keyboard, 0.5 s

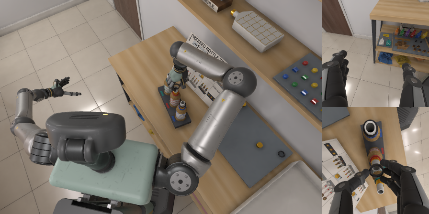R 66 894 560, -4 100 0, -96 -4 -28, 32, tips 0 -23 144, 23 20 146, 0 27 147, -23 17 145. L -653 1137 708, 58 56 59, 68 6 -73, 126, tips 0 76 145, 23 -74 146, 0 -73 147, -23 -74 147. Base. Camera 1155, -2 90 43, 100 3 0

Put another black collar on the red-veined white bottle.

R> f30 x15
